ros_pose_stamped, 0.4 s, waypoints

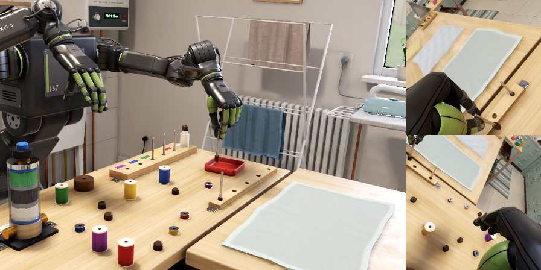R 417 -232 241, 0 0 -100, 100 0 0, 96, tips 15 -12 123, 21 106 124, 4 106 125, -13 107 122, -28 104 102. L 651 18 161, 2 -1 -100, -95 32 -2, 0, tips 15 -40 125, 16 -56 126, 6 -43 68, -10 -41 61, -21 -40 55. Base. Camera 1218 -1018 476, -49 83 -26, 85 53 6
right_pose: {position: {x: 0.4172, y: -0.2320, z: 0.2409}, orientation: {x: -0.707, y: -0.707, z: 0.000, w: 0.001}}
right_gripper: {position: 0.0960}
right_thumb: {thumb_x: 0.0149, thumb_y: -0.0120, thumb_z: 0.1231}
right_index: {index_x: 0.0211, index_y: 0.1056, index_z: 0.1242}
right_middle: {middle_x: 0.0039, middle_y: 0.1063, middle_z: 0.1253}
right_ring: {ring_x: -0.0125, ring_y: 0.1067, ring_z: 0.1216}
right_little: {little_x: -0.0281, little_y: 0.1043, little_z: 0.1022}
left_pose: {position: {x: 0.6505, y: 0.0179, z: 0.1611}, orientation: {x: -0.585, y: 0.811, z: -0.010, w: 0.007}}
left_gripper: {position: 0.0000}
left_thumb: {thumb_x: 0.0150, thumb_y: -0.0397, thumb_z: 0.1251}
left_index: {index_x: 0.0163, index_y: -0.0556, index_z: 0.1262}
left_middle: {middle_x: 0.0061, middle_y: -0.0434, middle_z: 0.0685}
left_ring: {ring_x: -0.0096, ring_y: -0.0408, ring_z: 0.0608}
left_little: {little_x: -0.0214, little_y: -0.0403, little_z: 0.0547}
base: {forward: 0.0000, left: 0.0000, turn_left: 0.000}

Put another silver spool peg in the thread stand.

right_pose: {position: {x: 0.4171, y: -0.2321, z: 0.2409}, orientation: {x: -0.707, y: -0.707, z: 0.000, w: 0.001}}
left_pose: {position: {x: 0.5538, y: 0.0128, z: 0.1622}, orientation: {x: -0.507, y: 0.862, z: -0.017, w: 0.006}}
left_gripper: {position: 0.0001}
left_thumb: {thumb_x: 0.0160, thumb_y: -0.0465, thumb_z: 0.1228}
left_index: {index_x: 0.0172, index_y: -0.0496, index_z: 0.1238}
left_middle: {middle_x: 0.0061, middle_y: -0.0444, middle_z: 0.0675}
left_ring: {ring_x: -0.0097, ring_y: -0.0418, ring_z: 0.0598}
left_little: {little_x: -0.0212, little_y: -0.0398, little_z: 0.0548}
